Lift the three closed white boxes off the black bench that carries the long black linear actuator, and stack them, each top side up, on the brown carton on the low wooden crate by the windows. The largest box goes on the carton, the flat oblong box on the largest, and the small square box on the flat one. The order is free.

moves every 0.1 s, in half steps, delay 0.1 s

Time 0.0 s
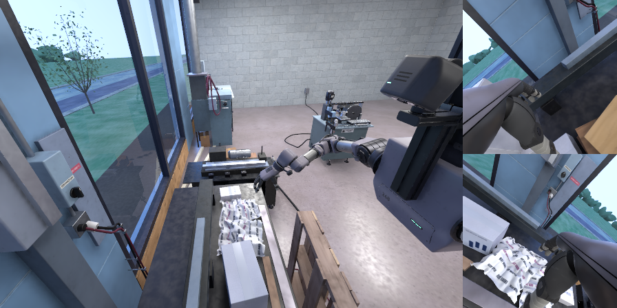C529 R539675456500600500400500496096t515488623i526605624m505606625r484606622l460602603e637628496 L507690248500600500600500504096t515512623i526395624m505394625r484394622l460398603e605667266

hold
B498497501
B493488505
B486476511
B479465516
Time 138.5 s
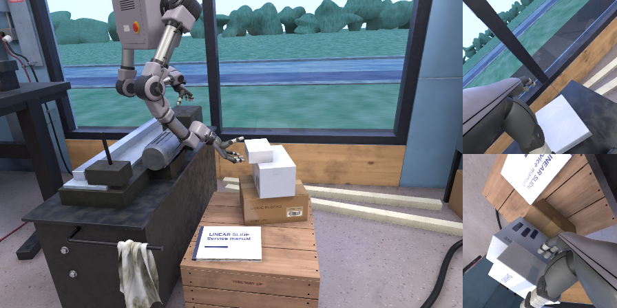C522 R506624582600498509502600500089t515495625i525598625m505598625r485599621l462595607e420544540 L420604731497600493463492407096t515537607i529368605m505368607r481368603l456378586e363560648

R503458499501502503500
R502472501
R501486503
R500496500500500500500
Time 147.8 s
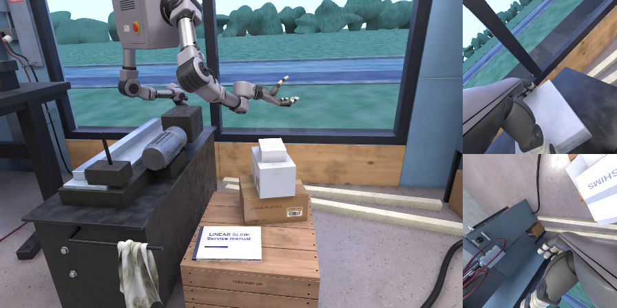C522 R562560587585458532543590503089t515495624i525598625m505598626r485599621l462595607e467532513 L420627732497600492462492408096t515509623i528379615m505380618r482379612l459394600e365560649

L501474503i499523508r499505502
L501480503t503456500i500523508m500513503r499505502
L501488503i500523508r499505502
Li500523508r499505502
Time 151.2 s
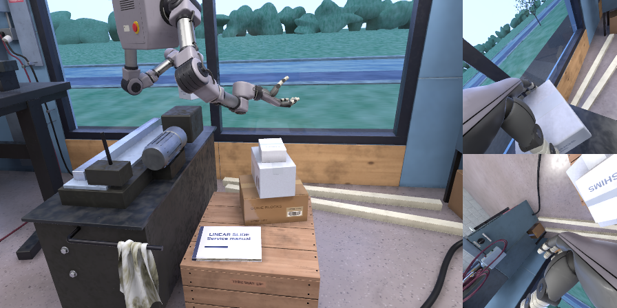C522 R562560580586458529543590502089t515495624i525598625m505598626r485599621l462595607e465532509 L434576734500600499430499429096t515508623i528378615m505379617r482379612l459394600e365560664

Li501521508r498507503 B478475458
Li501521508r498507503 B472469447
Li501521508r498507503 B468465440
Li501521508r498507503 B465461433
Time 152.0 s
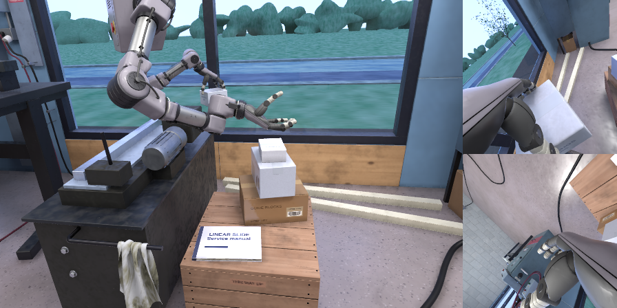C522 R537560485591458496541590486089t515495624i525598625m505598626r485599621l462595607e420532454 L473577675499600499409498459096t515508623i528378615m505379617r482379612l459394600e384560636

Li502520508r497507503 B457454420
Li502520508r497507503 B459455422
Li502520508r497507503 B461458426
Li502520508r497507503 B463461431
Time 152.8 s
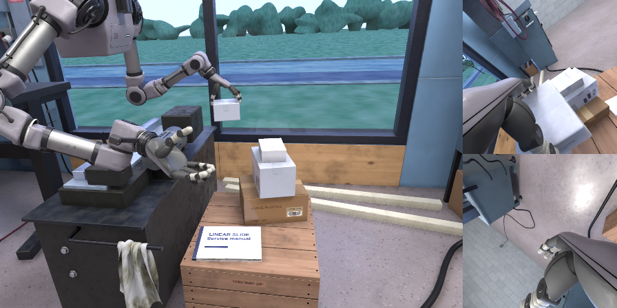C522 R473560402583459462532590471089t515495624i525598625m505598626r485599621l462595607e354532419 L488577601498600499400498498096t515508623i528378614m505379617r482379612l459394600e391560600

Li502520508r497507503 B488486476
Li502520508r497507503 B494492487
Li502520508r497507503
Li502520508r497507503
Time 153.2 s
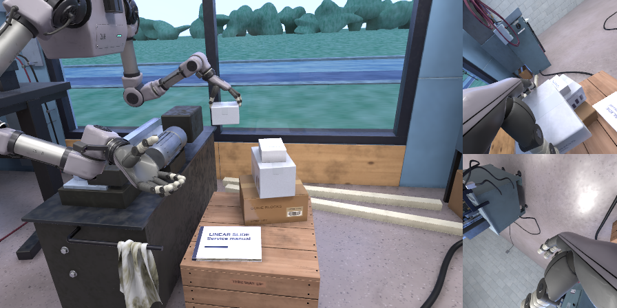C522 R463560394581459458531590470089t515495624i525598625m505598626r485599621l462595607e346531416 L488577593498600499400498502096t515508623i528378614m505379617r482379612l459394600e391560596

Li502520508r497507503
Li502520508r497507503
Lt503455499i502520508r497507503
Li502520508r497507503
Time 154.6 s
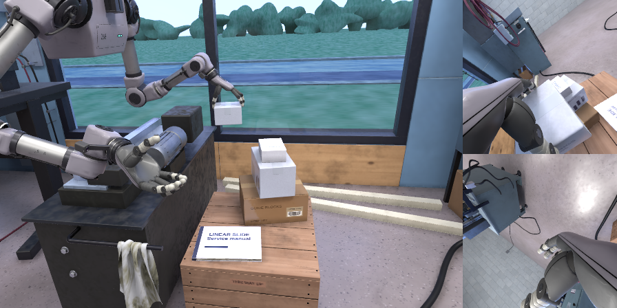C522 R464560395580458458531590470089t515495624i525598625m505598626r485599621l462595607e346532417 L493578592498600499400498502096t515507623i528378614m505378617r482379612l459394600e397561592

L575512485503498499500i503519508r496507503
L582514484i503519508r496507503
L584516483i503519508r496507503
L584514485i503519508r496507503
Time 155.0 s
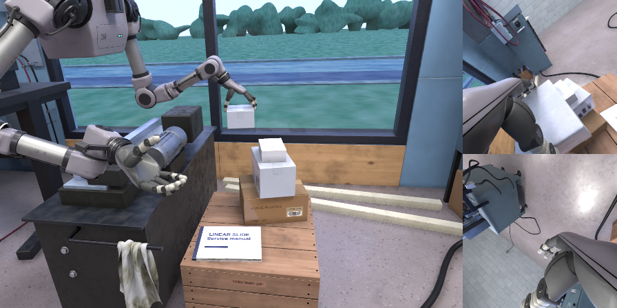C522 R464560395580458458531590470089t515495624i525598625m505598626r485599621l462595607e346532417 L509582589498600500400498501096t515507623i528378614m505378617r482378612l459394600e412560584

L584516485i503519508r496507503
L584514485502498496500i503519508r496508503
L584516485503498497500i503519508r496508503
L577520484i503519508r496507503
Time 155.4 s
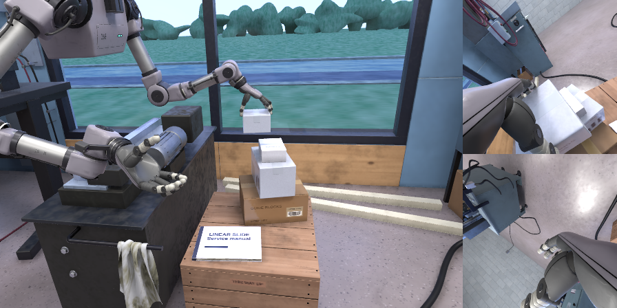C522 R464560395580458458531590470089t515495624i525598625m505598626r485599621l462595607e346532417 L526587586498600500400498501096t515507623i528378614m505378617r482378612l459394600e427556579

L567526486i503519508r496507503
L545536492i503519508r496507503
L524542495i503519508r496507503
L509546500i503519508r496507503
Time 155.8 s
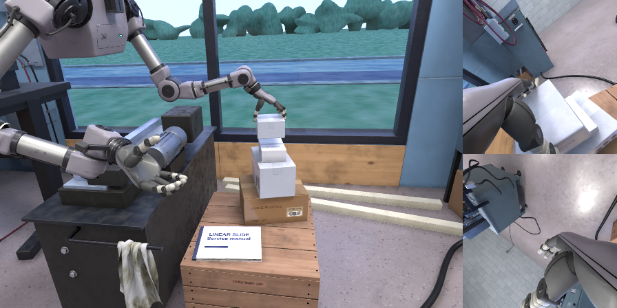C522 R464560395580458458531590470089t515495624i525598625m505598626r485599621l462595607e346532417 L538595583498600501400498501096t515507623i528377614m505378617r482378612l459394600e435552576

L502540501i503519508r496507503
L501528503i503519508r496507503
L502518501i503519508r496507503
L502510501i503519508r496507503
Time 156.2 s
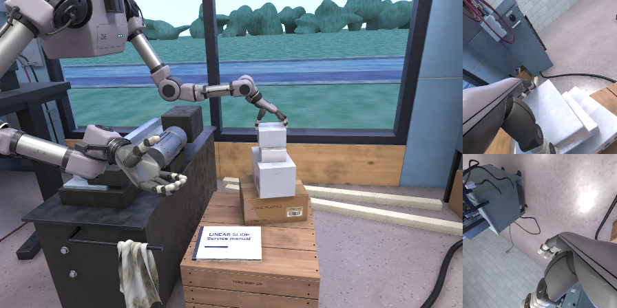C522 R464560395580458458531590470089t515495624i525598625m505598626r485599621l462595607e346532417 L538603583498600501400498500096t515507623i528377614m505378617r482378612l459394600e435552576

L502510501i503519508r496507503
L500510500i503519508r496507503
Li504519508r496507503
Li504519508r496507503
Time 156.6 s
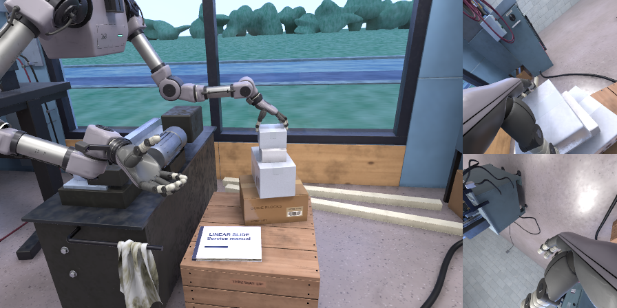C522 R464560395580458458531590470089t515495624i525598625m505598626r485599621l462595607e346532417 L539604583498600501400498500096t515507623i528378614m505378617r482378612l459394600e435552576

Li504519508r496507503
L500494500i504519508r496507503
Li504519507r496507503
Li504519508r496507503
Li504519508r496507503
L502494501i504518508r496507503
Li504519508r495507503
Li504519508r495508503
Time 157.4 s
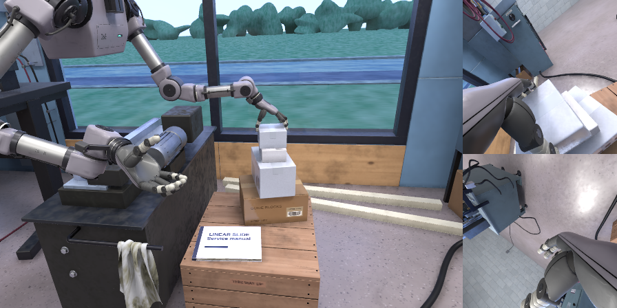C522 R464560395580458458531590470089t515495624i525598625m505598626r485599621l462595607e346532417 L539603583498600501400498500096t515507623i528377614m505378617r482378612l459394600e436552576

Li504519508r495508503
Lt502458499i502518507r497507503
L502500501500500500500t501480502i502508504m500505501r498503502
Lt500501500i500499500m500499500r500499500
Li500499500l500499499
Li500500499m500499499r500499499
Lt500499500i500500499r500499498l500498499
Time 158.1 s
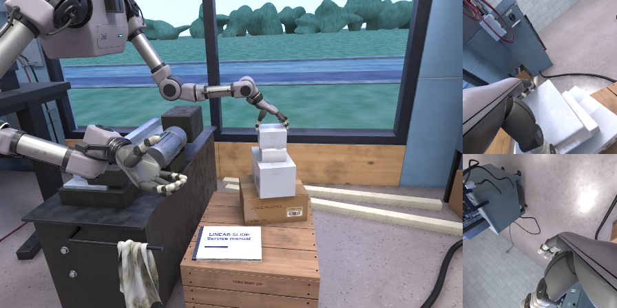C522 R464560395580458458531590470089t515495624i525598625m505598626r485599621l462595607e346532417 L539603583498600501400498500096t515511623i528376614m505377617r482377612l459393600e436552576

Lt500500499i500498498m500498498r500498498l499498498
Lt500506498i501495496m500495496r499495496l499495496
Lt500517493i501494494m500494493r499492493l498492494
Lt500522488i501493493m500493492r499492493l498490491
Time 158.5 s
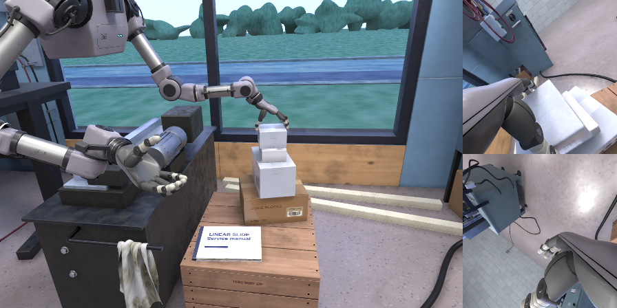C522 R464560395580458458531590470089t515495624i525598625m505598626r485599621l462595607e346532417 L539603583498600501400498500096t515514621i528372610m505373613r482373608l458389597e436552576

Li501496495l498493493
Lt500512491i500499499m500498498
Lt500508493i500502502m500501501l499496495
Lt500504496i500503502m500502502r500501500l499497496
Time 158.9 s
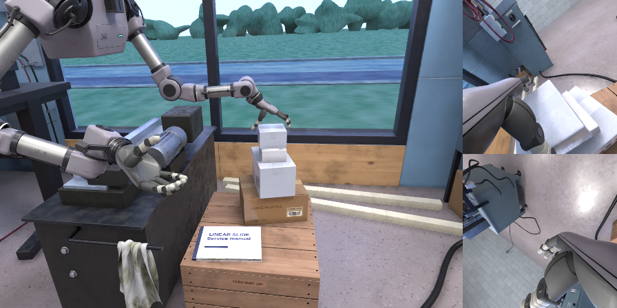C522 R464560395580458458531590470089t515495624i525598625m505598626r485599621l462595607e346532417 L539603583498600501400498500096t515533610i529368605m505368607r481367602l456380589e436552576

Lt500502498i500503502m500502502r500502501
L500496500i500502502r500502502
L500492500501500498500r500503502
L498476499r500502502
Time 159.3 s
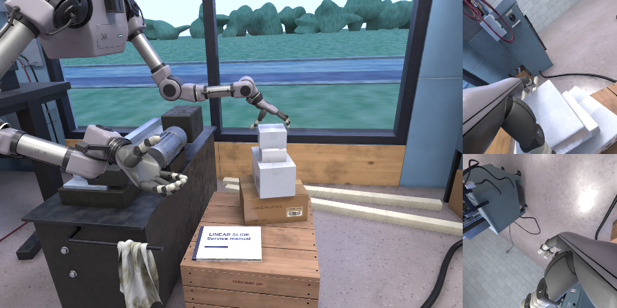C522 R464560395580458458531590470089t515495624i525598625m505598626r485599621l462595607e346532417 L539603583498600501400498500096t515536608i529371608m505370609r481369604l456380588e435552576

L494456499
L479436502
L462420502
L448414503
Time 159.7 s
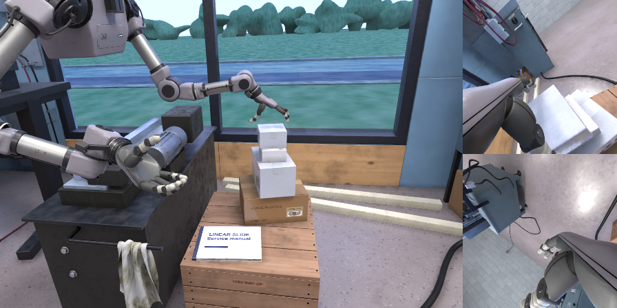C522 R464560395580458458531590470089t515495624i525598625m505598626r485599621l462595607e346532417 L536592584499600501400499500096t515536608i529372608m505370609r481370605l456380588e432554577

L444410503
L446410504
L452418505
L461434504
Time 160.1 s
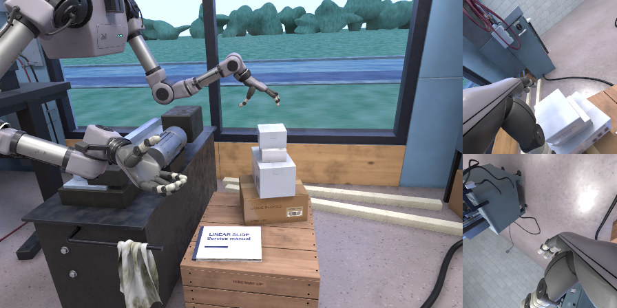C522 R464560395580458458531590470089t515495624i525598625m505598626r485599621l462595607e346532417 L525574584500600502400500500096t515536608i529372608m505370609r481370605l456380588e427556577

L472456503
L484476502
hold
hold
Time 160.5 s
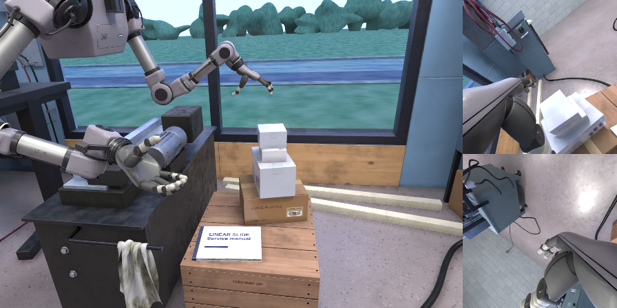C522 R464560395580458458531590470089t515495624i525598625m505598626r485599621l462595607e346532417 L520565585499600501400499500096t515536608i529372608m505370609r481370605l456380588e426556577

hold
hold
hold
hold
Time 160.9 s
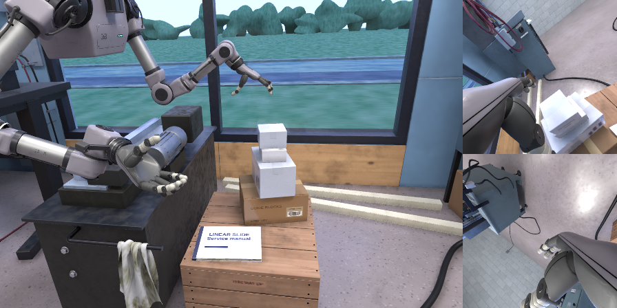C522 R464560395580458458531590470089t515495624i525598625m505598626r485599621l462595607e346532417 L520565585499600501400499500096t515536608i529372608m505370609r481370605l456380588e427556577

hold
hold
hold
hold
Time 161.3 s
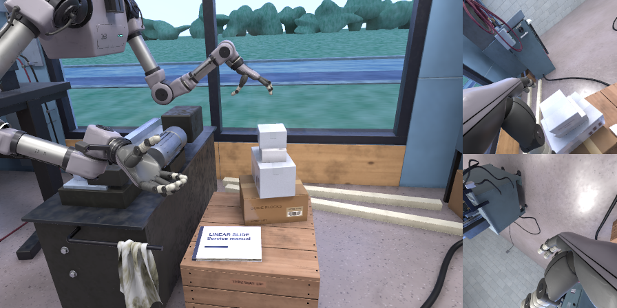C522 R464560395580458458531590470089t515495624i525598625m505598626r485599621l462595607e346532417 L520565585499600501400499500096t515536608i529372608m505370609r481370605l456380588e427556577

done
